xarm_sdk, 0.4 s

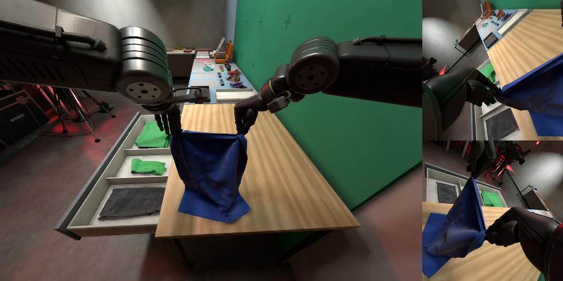R 448 -110 451, 0 0 -100, 75 66 0, 0, tips 13 39 104, 19 44 106, 3 41 107, -10 38 102, -23 40 92. L 447 72 460, 0 0 -100, -100 -9 0, 0, tips 14 -45 102, 19 -50 107, 4 -31 99, -10 -38 103, -23 -40 92. Base. Head -3 40. Camera 136 -5 683, 76 -4 -64, -5 -100 0
right.set_servo_cartesian([447.5, -109.8, 451.2, -180.0, -0.3, 131.5])
right.set_gripper_position(0)
right.move_thumb(13.3, 38.7, 103.6)
right.move_index(19.2, 44.0, 106.1)
right.move_middle(3.0, 41.4, 107.3)
right.move_ring(-10.4, 38.3, 102.4)
right.move_little(-22.8, 40.2, 92.2)
left.set_servo_cartesian([446.6, 72.5, 459.6, -179.8, 0.1, -84.7])
left.set_gripper_position(0)
left.move_thumb(14.0, -44.9, 102.1)
left.move_index(19.5, -49.8, 107.5)
left.move_middle(4.5, -31.4, 99.4)
left.move_ring(-10.5, -38.0, 102.6)
left.move_little(-22.8, -39.8, 91.7)
base.move(0.0, 0.0, 0.0)
head.move(-3.0, 40.1)

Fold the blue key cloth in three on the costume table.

right.set_servo_cartesian([493.9, -110.3, 407.6, -179.9, 0.1, 130.0])
right.set_gripper_position(5)
right.move_thumb(19.2, 73.8, 78.8)
right.move_index(15.2, 19.4, 92.6)
right.move_middle(5.1, 27.6, 97.9)
right.move_little(-22.7, 40.6, 92.2)
left.set_servo_cartesian([492.5, 73.1, 415.6, -179.8, 0.1, -84.6])
left.move_thumb(18.4, -75.1, 79.9)
left.move_index(14.8, -17.6, 91.6)
left.move_middle(3.9, -30.6, 99.1)
base.move(0.0, 0.1, 0.0)
